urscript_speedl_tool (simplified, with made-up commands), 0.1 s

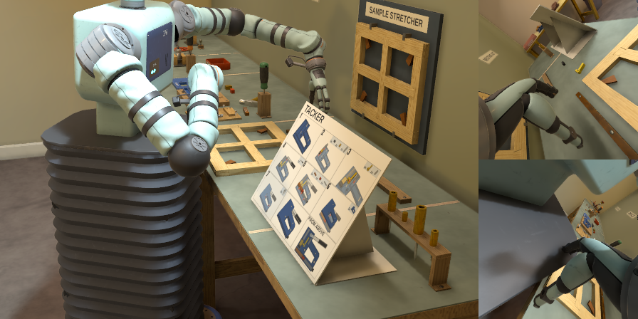R -123 541 1531, 0 100 0, -26 0 97, 81, tips 12 -10 103, 18 89 104, 3 89 106. L 249 541 1795, 1 100 0, -27 0 96, 81, tips 12 10 103, 18 -89 104, 3 -89 105. Base. Camera 693, 0 37 93, 100 0 0

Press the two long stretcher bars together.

halt
